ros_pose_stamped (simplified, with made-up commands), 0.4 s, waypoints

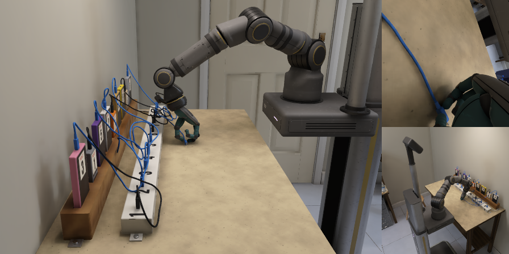R 478 173 825, 17 31 -94, -94 -22 -25, 3, tips 15 28 90, 15 51 92, 6 36 62. Base. Camera 496 1228 1243, -3 -94 -33, -100 3 1
pose: {position: {x: 0.4778, y: 0.1732, z: 0.8253}, orientation: {x: -0.781, y: 0.598, z: 0.024, w: 0.177}}
gripper: {position: 0.0027}
thumb: {thumb_x: 0.0147, thumb_y: 0.0282, thumb_z: 0.0904}
index: {index_x: 0.0153, index_y: 0.0510, index_z: 0.0918}
middle: {middle_x: 0.0055, middle_y: 0.0360, middle_z: 0.0622}
base: {forward: 0.0000, left: 0.0000, turn_left: 0.000}

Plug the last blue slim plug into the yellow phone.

pose: {position: {x: 0.4681, y: 0.1696, z: 0.8293}, orientation: {x: -0.754, y: 0.642, z: 0.071, w: 0.120}}
gripper: {position: 0.0025}
thumb: {thumb_x: 0.0148, thumb_y: 0.0281, thumb_z: 0.0903}
index: {index_x: 0.0153, index_y: 0.0504, index_z: 0.0917}
middle: {middle_x: 0.0055, middle_y: 0.0361, middle_z: 0.0625}
